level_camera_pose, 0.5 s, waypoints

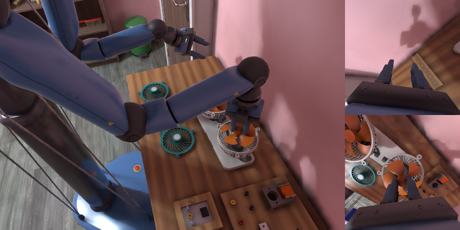R 161 601 436, 0 100 0, 92 0 -39, 26. L 81 584 834, 79 59 18, -32 64 -70, 47. Base. Camera 768, -6 76 64, 100 8 0
R540650359500600500592500461026 L520646459579559518468564430047 B500500500

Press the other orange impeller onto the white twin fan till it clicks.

R540656359500600500592500461000 L520646458
